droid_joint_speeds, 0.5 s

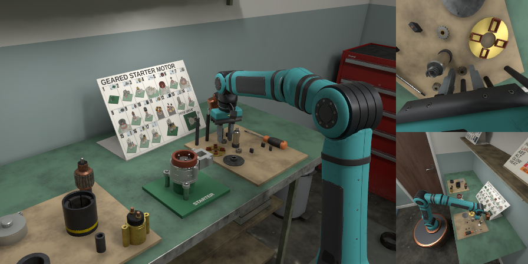R joints 30 8 98 0 75 0, 643 -331 32, -1 0 -100, 49 87 0, 33. Base. Camera 8 739 654, 52 -73 -44, -80 -59 4

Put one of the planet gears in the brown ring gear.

[0.00, 0.00, 0.00, 0.00, 0.00, 0.00, 0.92, 0.000, 0.000, 0.000]
